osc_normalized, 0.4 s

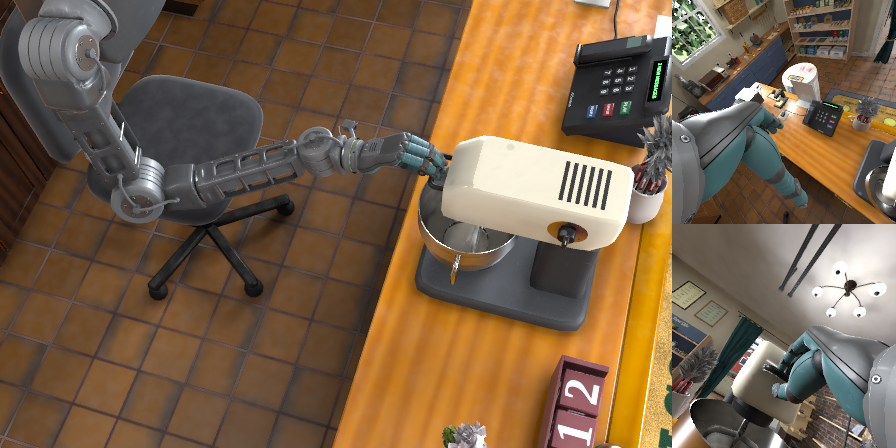R 660 -162 288, 91 -3 -40, 40 -1 91, 17, tips 16 28 124, 21 60 126, 4 61 125, -12 61 122. L 602 110 664, 5 -23 -97, -55 -82 17, 96, tips 15 12 123, 21 -106 124, 4 -106 125, -13 -107 122. Camera 789 -991 1593, -18 45 -87, 96 27 -6

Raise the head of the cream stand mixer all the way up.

[0.008, 0.001, 0.000, 0.000, 0.000, 0.000, 0.93, -0.002, 0.028, 0.000, 0.000, -0.044, 0.001, 0.000, -0.038, 0.001, 0.000, -0.034, 0.001, 0.000, 0.000, 0.000, 0.000, 0.000, 0.000, -1.00, 0.000, 0.000, 0.000, 0.000, 0.000, 0.000, 0.000, 0.000, 0.000, 0.000, 0.000, 0.000]
